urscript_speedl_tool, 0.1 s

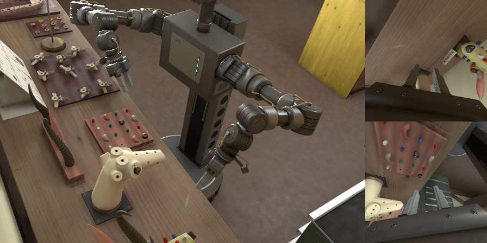R -110 957 1195, 45 83 -33, 39 15 91, 37. L 195 957 718, -43 86 -27, -36 -44 -82, 34. Base. Camera 1162, 9 68 72, 99 -13 0

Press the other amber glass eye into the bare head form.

speedl(in_tool([-0.069, -0.081, 0.214, -0.24, 0.33, -0.40]), a=5) # right
rq_move(169) # right
speedl(in_tool([0.000, 0.000, 0.000, 0.00, 0.00, 0.00]), a=5) # left
rq_move(176) # left
set_base([0.000, 0.000, 0.00])
